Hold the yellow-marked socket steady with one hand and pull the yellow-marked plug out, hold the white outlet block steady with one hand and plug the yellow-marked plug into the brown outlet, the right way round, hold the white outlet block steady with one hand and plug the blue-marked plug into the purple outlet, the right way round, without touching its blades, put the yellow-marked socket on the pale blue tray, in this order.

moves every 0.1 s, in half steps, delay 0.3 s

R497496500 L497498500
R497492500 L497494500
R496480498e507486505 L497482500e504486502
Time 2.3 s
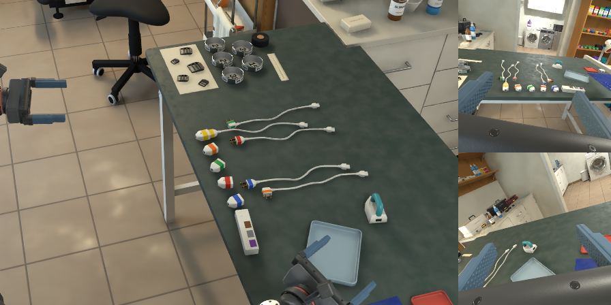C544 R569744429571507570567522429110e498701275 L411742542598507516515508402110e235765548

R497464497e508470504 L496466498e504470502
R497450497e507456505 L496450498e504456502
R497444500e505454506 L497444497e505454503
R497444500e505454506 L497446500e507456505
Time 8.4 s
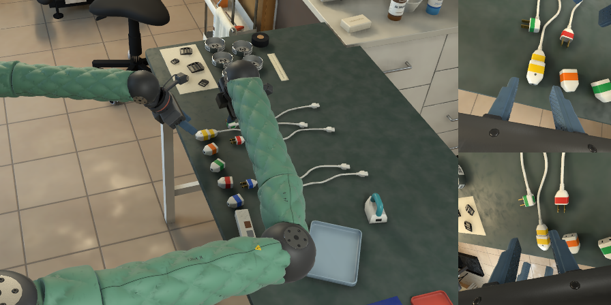C544 R510782582486591540537542417040e535744435 L485794581557579523537500407044e327755573

R486524511464498506500
R490518503467500504500
R492514499471500503500e439488573
R496508495480500501500
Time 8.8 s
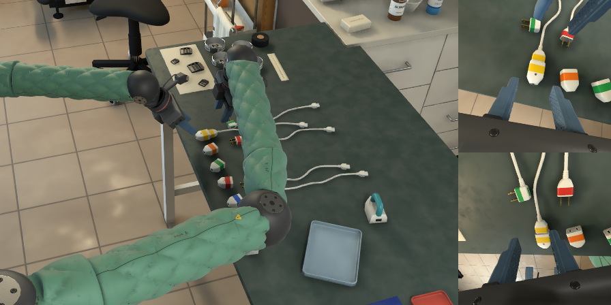C544 R506788588479597513537520409040e524742453 L485794582557579523537500407044e327755573

R497502497487500500500
hold
hold
L500498497
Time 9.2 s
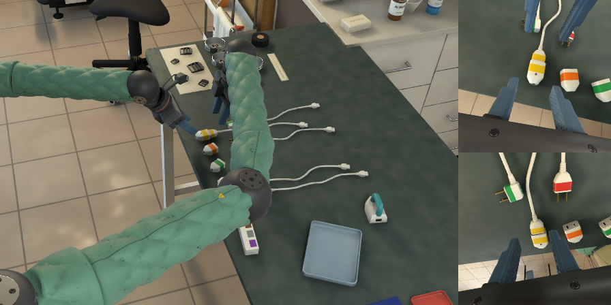C544 R504792589476597493537503407040e516739464 L485794582557579523537500407044e327755573

hold
hold
hold
R499496496
R501494494 L501494494
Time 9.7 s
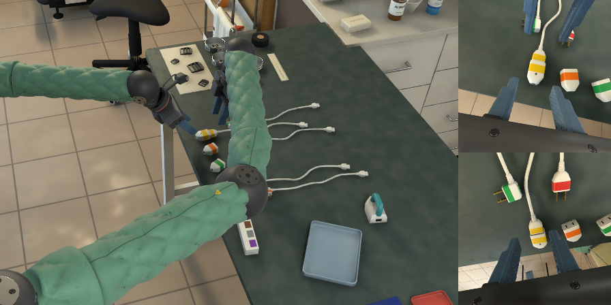C544 R504792589477597491537500407040e514739466 L485794582557579523537500407044e327755573

hold
hold
hold
R496508495 L507506499
R492522494 L514516501501502502500
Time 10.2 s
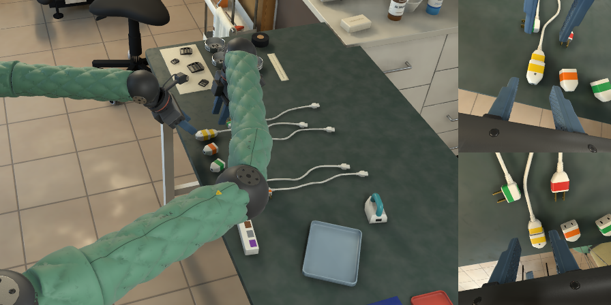C544 R504792589477597491537500407040e515739466 L485794581557579523537500407044e327755573

R488540492498502501500 L525530505
R488550492 L532538510
R488550492 L530538509
R488538492501500502500 L525530505
R489522493 L515520503500500500500
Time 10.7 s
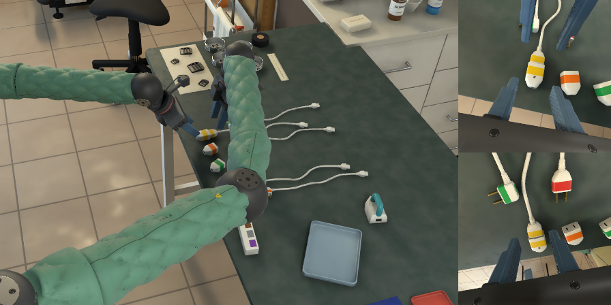C544 R503797588476597490536500407040e514742465 L488798582557579522536500407044e330756572

R493512495 L507510499
hold
hold
R500496497500500500460 L500496497500500500460
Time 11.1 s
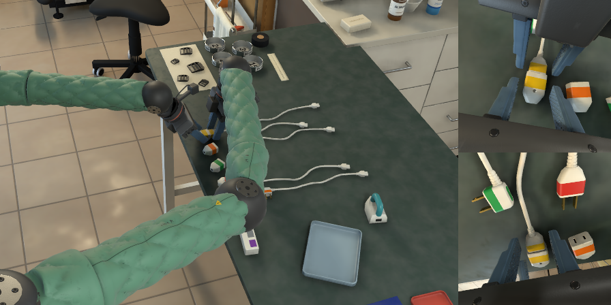C544 R501806587475596490536500407040e514747464 L494805584557579522536500407044e335759571

L500496497500500500460
L500496497500500500460
L500498497500500500472
hold
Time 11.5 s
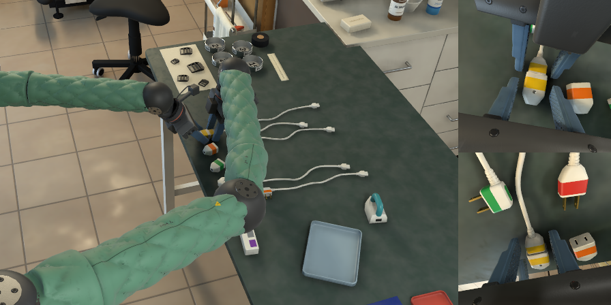C544 R500807587475596490536500407040e514748464 L494806584557579522536500407044e336760571

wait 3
R502496499
R503496500
R508496501 L497496497
R513496503
R521496504e476492527
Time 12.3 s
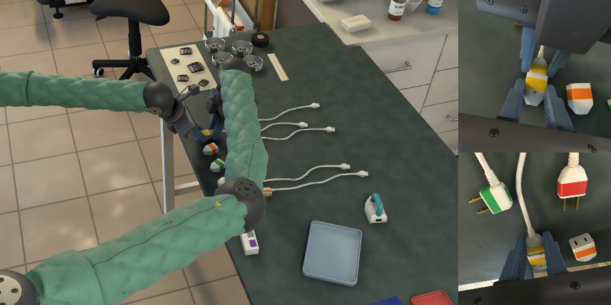C544 R501807587475596490536500407023e514748464 L494806584557579522536500407027e336760571

R528496506
R532496507
R529498507
R518496503
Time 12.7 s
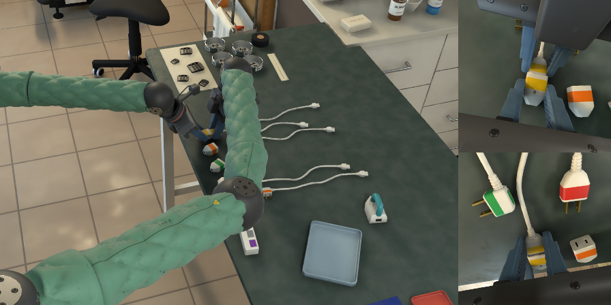C544 R502807588474596489537500407023e513747466 L495806585558579523536500407027e336760570

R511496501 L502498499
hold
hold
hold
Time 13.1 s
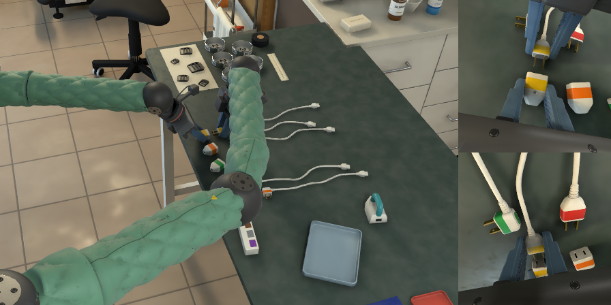C544 R507807589475596490536500407023e512746467 L494806584557579522536500407027e336759571

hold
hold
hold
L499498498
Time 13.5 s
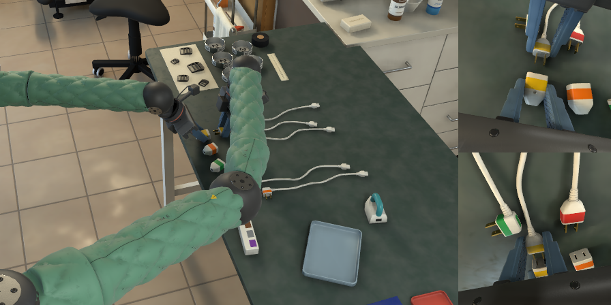C544 R508807590475596490536500407023e511745467 L494806584557579522536500407027e336759571

hold
hold
hold
L500498497500500500510
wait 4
R500496497
R500494497 L496492495
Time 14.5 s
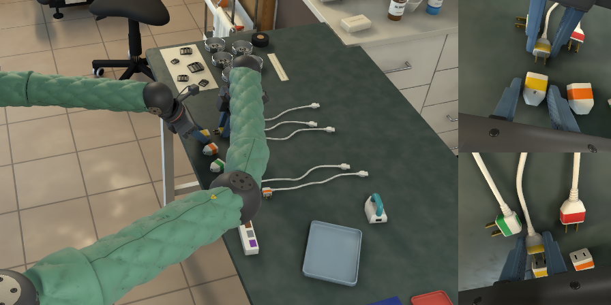C544 R508807590475596490536500407023e511745467 L494806584557579522536500407037e336760571

R499490498 L491484495
R497480497 L482474491
R499466496 L476462489
R501448494 L471456487498500501500
R501430494 L473452486496498501500
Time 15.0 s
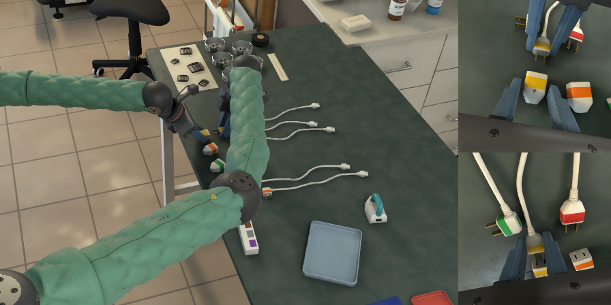C544 R508806590475596490536500407023e511745468 L493805584557579522536500407037e335759571

R502412490e493460516 L482458484493496501500
R503402487 L490466488491496502500
R506392485500502500500 L496472485488494502500
R507392484500502500500 L500472484486492501500
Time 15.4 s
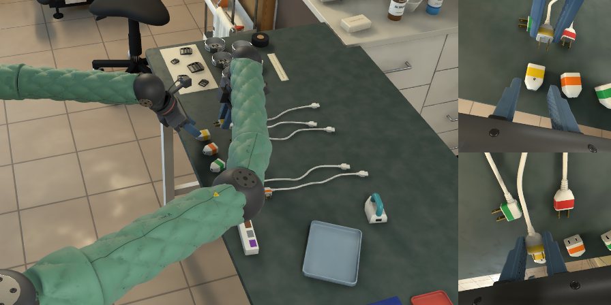C544 R508796590475596491536500407023e513741467 L488797582557579521536499407037e330756572

R511392478e499450506 L504474479484490503515
R516392472500502497500 L507472474481490502500
R522396464 L512474467477488503500
R527402454499502498500 L515472462473484504500
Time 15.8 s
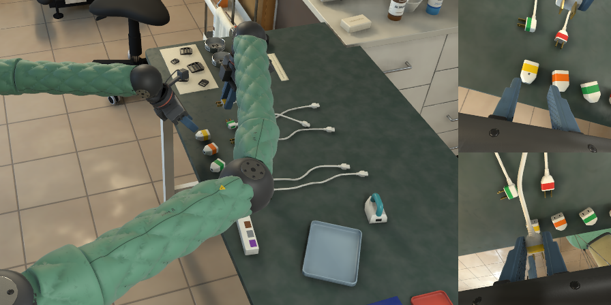C544 R509775587476597491535500406023e517731464 L486791579555582517541492409037e330754573

R534416447499504498500 L520474455471482506500
R539428440 L522478454471482508500
R545438432500504497500e530464458 L525482451469480510500
R548452430e532456451 L526484450469480510500
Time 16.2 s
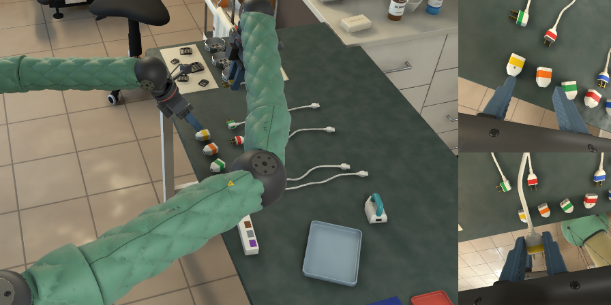C544 R514754580477597491534500406023e523721459 L489786573552585508549478416052e334753573

R550460425500504497500e533468445 L525486446469480510500
R550470423500504497500e531488446 L525488449470480511500
R551480420500504497500e530500442 L525494449470478511500
R552484419500504497500e529482438 L528496449472478513500
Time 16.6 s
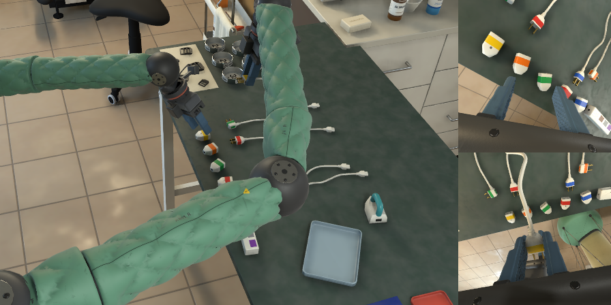C544 R523742567479597492531499405023e531713446 L494782563546589496562464431052e344753571

R554490417500504497500e528482433 L527498447471480516500
R549492418e525494439 L527494447473480514500
R548504417499504498500e523510440 L525500449471478516500
R545508422500506497500 L526500450474480516500
